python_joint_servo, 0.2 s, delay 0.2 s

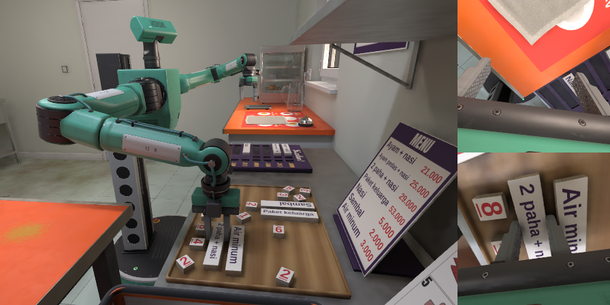R joints 95 104 -107 96 87 -78 -89, 354 -707 27, 0 0 -100, 99 -14 0, 33. L joints 102 51 -84 111 -77 102 -84, 520 240 254, 0 0 -100, 56 -83 0, 110. Torso joints 566. Base. Camera 376 -1247 424, 2 95 -32, 100 -2 -2
right.servo_j([1.661, 1.810, -1.868, 1.684, 1.524, -1.363, -1.546])
right.gripper.move(0.033)
left.servo_j([1.781, 0.899, -1.460, 1.941, -1.341, 1.773, -1.474])
left.gripper.move(0.110)
torso.move(0.566)
base.move(0.000, 0.000, 0.000)

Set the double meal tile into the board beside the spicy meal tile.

right.servo_j([1.663, 1.815, -1.850, 1.690, 1.522, -1.382, -1.544])
right.gripper.move(0.000)
